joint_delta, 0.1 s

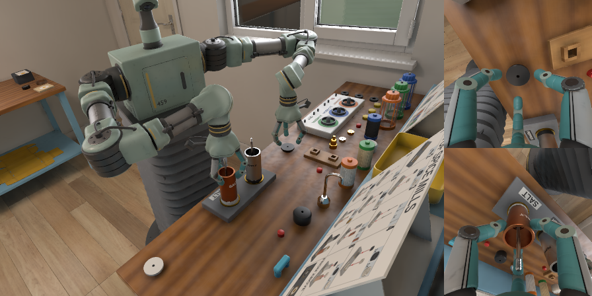R joints 86 15 -82 106 -133 120 114, 432 -5 127, 0 0 -100, -43 90 0, 46, tips 0 -30 146, 28 15 146, -26 16 146. L joints 81 75 -93 136 -132 101 56, 325 336 50, 0 0 -100, 90 43 1, 62, tips 0 39 146, 34 -20 147, -34 -19 147. Torso joints 323. Base. Camera 1023 -326 680, -73 39 -56, 54 84 -11

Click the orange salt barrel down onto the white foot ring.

R498500499499498498500485t500516494i481490492m520488491 L500500500500500500500501t500500500i500500500m501499500 B500500500
